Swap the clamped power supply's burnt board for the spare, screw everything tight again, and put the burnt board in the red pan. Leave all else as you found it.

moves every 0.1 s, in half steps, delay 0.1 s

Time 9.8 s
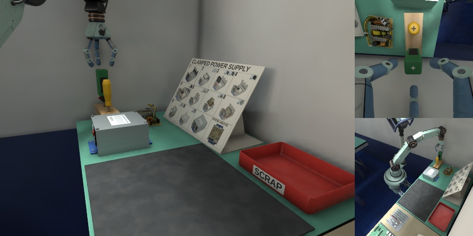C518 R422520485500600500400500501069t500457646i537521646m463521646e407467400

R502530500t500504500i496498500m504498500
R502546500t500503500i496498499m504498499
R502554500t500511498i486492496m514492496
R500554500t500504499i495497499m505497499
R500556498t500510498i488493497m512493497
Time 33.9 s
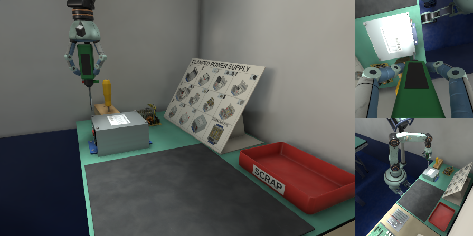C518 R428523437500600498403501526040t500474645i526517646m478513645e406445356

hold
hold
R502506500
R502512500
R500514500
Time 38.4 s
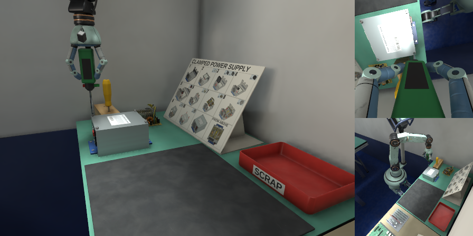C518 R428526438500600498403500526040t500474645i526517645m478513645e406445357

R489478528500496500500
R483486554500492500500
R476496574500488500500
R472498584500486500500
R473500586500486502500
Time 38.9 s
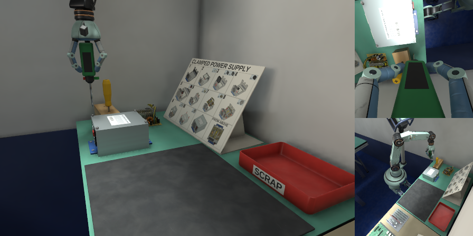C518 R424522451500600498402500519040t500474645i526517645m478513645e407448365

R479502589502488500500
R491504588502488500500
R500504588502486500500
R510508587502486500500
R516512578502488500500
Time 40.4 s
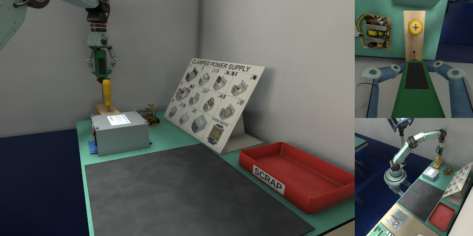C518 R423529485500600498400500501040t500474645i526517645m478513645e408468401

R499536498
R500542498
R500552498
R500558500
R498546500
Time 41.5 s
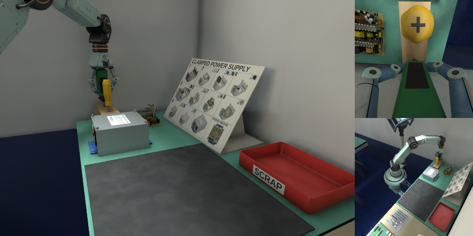C518 R423548485500600499400500501040t500473645i526517646m478513645e410469401

Rt500501500i499500500m501500500
Rt500498500i502501500m498501500
Rt500496500i503502500m497502500
Ri503501500
hold
Rt500498500i501500500m497502500
Rt500497500i500499500m496502500
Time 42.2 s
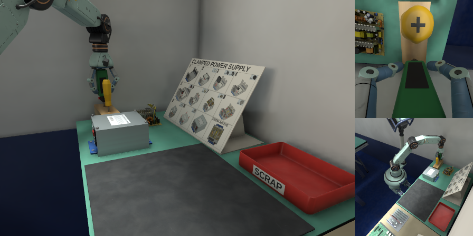C518 R423548485500600498400500501049t500469646i530520646m474516645e410469401

Rt500497501i500498500m496502501
hold
Rt500498501
hold
Rm499500500
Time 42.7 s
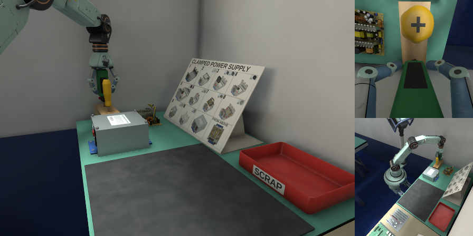C518 R423548485500600498400500501054t500465647i531518646m470518646e410469401

R500496500t500493500i506503500m493503500
R500476500t500481500i516509500m483509500
R500452500t500470500i526515500m474515500
R500426500t500464500i532519500m468519500
R500410500t500471499i524514500m475515500
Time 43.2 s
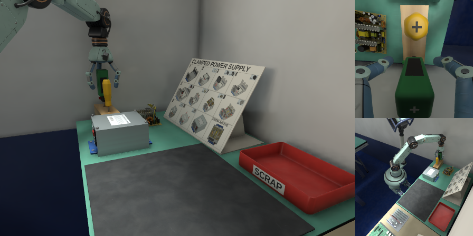C518 R423540484500600498400500501097t500442647i548528647m451528647e409468401

R500404498500504500500t500483499i517510499m483510499
R502414490498510500500
R511446470498528501500t500498500m496502499
R520476451497546503500
R526492434497560503500
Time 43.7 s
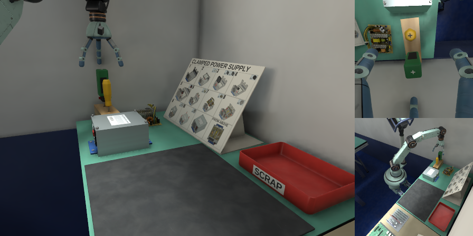C518 R424520480499600498401499516142t500418647i571541646m429541647e408465398

R528502426495570503500
R529504423493574503500
R529504423493574503500
R529504423493572503500
R528504424491572504500
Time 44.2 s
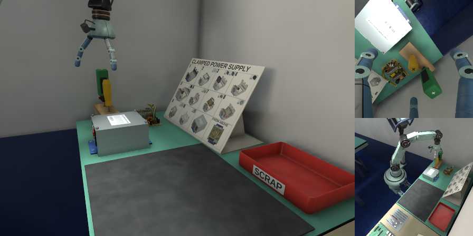C518 R432520459494600497433499574142t500418647i571541646m429541646e411455380

R531504423491574504500
R528506424489572502500
R526512426487576501500
R524522434487576501500
R520542443485582501500
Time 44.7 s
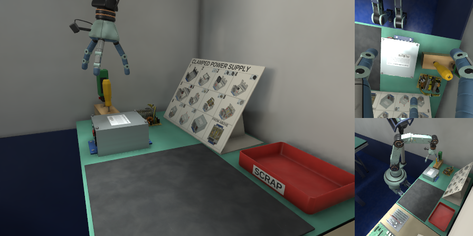C518 R439523439488599494499506600142t500418647i571541646m429541646e411449366

R514562452484586500500
R506578466484584500500
R502588476484584498500
R500582482484576498500
R499568485486562499500
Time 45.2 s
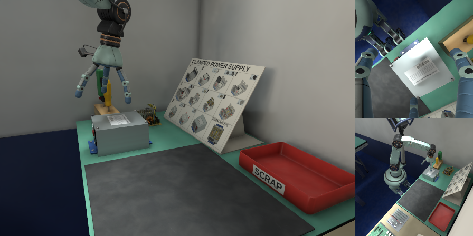C518 R442540429482598492565518574142t500418647i571541646m429541646e413449363

R501552488488546499500
R500534492494530499500
R499516496498514500500
hold
R500500500500500500500
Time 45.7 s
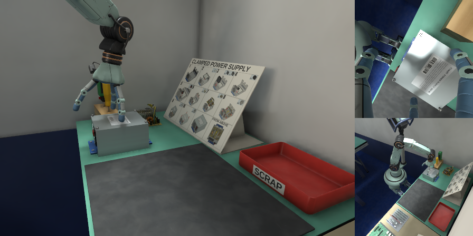C518 R442553426479597491588523542142t500418647i571541646m429541646e415450366

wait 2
Rt500495497i505503498m495503498
Rt500485491i513507492m487508492
Rt500477485i520512486m480512486
Rt500478483i520511484m480511484
Ri514508488m486508488
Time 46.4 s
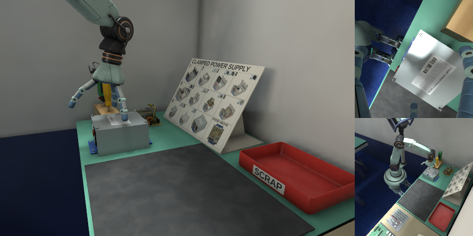C518 R442553426479597491588523542142t500401636i585549638m415549638e415450366

hold
hold
hold
R500516502
R499534504
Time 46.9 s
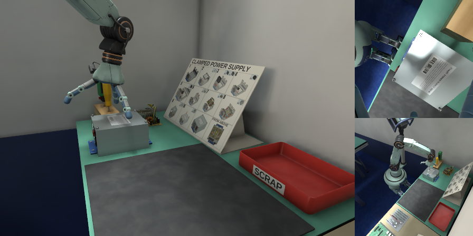C518 R442553426480597491588522542142t500392627i594554630m404555629e415450366

R501540504
R500536500
R500532498
R500526498
R500516498
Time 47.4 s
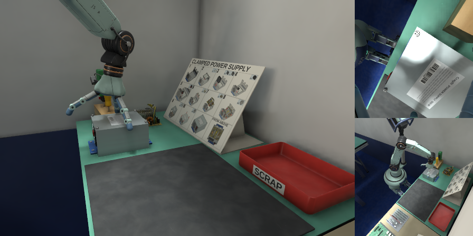C518 R442563426479597491588523542142t500392627i594554630m404555629e418453370

hold
hold
hold
Rt500512510i489493508m511493508
Rm512493508
Rt500512509i489494508m510494507
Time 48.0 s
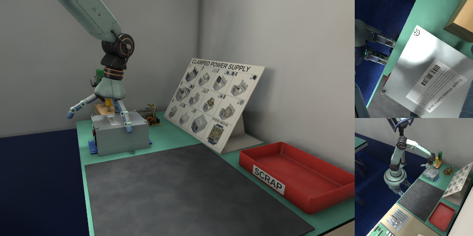C518 R442564426479597491588523542142t500393629i593553631m406554630e418453371

Rt500512509m498502498
Rt500511507i503502497
R500500500t500510506i503502497
Rt500509505
Rt500507504
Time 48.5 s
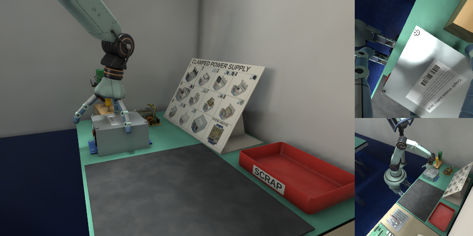C518 R442564426479597491588523542142t500414644i588550634m410552633e418453370

Rt500506503
Rt500505501
hold
hold
Rt500499500
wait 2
Rt500491496i497499502m502499501
Rt500493497i495498503m504497503
Rt500501500i490495508m509494507
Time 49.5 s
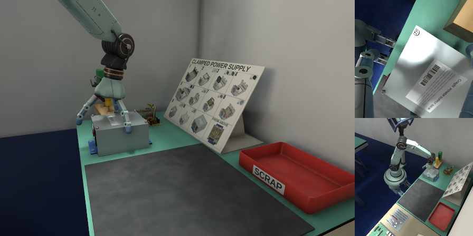C518 R442564426479597491588523542142t500420647i588550634m410552633e418453371

Ri490494508m504497504
Ri501501499m499501499
hold
Rt500501500m499502498
Rt500497499i498500501
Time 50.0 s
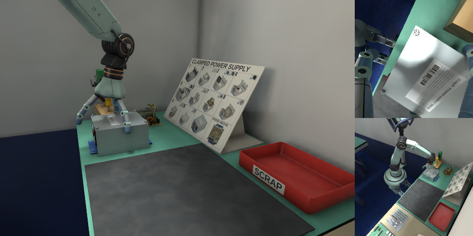C518 R442564426480597491588522542142t500420646i585549636m411551634e418453370

Rt500493497i494497504m504498503
Rt500493497
hold
hold
hold
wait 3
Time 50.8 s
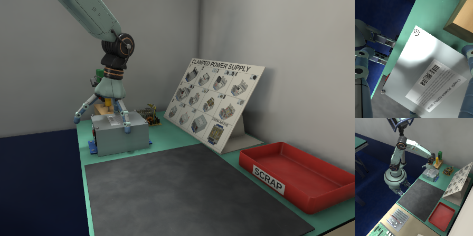C518 R442564426480597491588522542142t500413643i584548637m412550634e418453370

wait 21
Rt500499500
Rt500493496i500501500m499501500
Rt500484489i507505496m495504497
Rt500480485i511507492m493505495
Rt500484487i510506492m494504495
hold
Ri502501498
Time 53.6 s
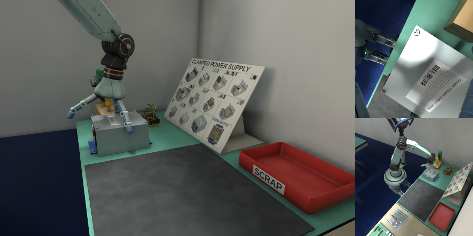C518 R442564426479597491588523542142t500393628i594554630m405555629e418453370

hold
hold
hold
hold
R500500498
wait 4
R500500502
hold
hold
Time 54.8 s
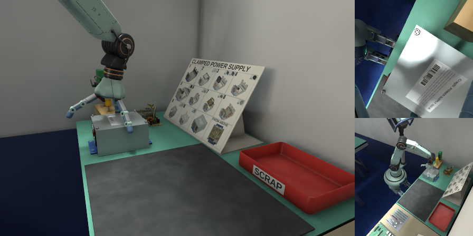C518 R442564426479597491588523542142t500392627i595555629m404555629e418453370

R500500498
hold
R500500498
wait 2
Rt500506505i494497504m506496504
Rt500512510i488493508m512493508
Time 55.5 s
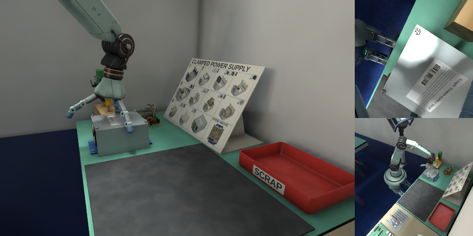C518 R442564426479597491588523542142t500392627i595555629m404555629e418453370

Rt500512510i489493508
Rt500512509i489494508m511494508
Rt500511508i501501499m502499501
Rt500511507m499501499
Rt500510506
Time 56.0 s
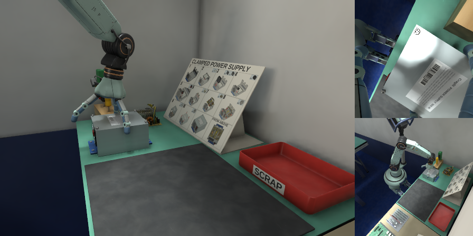C518 R442564426480597491588522542142t500407640i586549636m414549636e418453370

Rt500509504
Rt500507502
Rt500505501
hold
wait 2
Rt500499500
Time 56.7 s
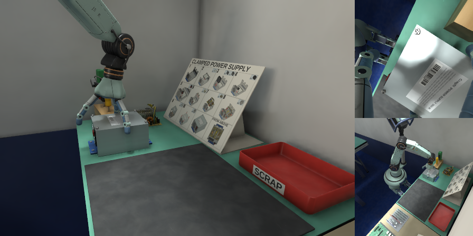C518 R442564426479597491588523542142t500422647i588550634m413550634e418453370

Rt500496499i499500501
Rt500491496i495498503m505498503
Rt500493497
Ri496498503
Ri497498502
hold
hold
hold
Ri497499502
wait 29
R504500501t500503501i493497504m506497504
R507500504t500513505i481490510m519489510
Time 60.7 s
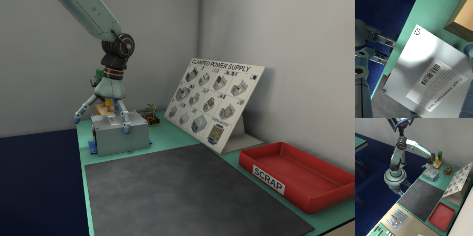C518 R442564426479597491588523542142t500413643i586549635m415549635e418453370

R509500504t500526507i466481513m534481513
R507502504t500530506i458478513m542478512
R506502501t500523503i458481511m542481511
R504502501m542484510
Rt500505500i458487510
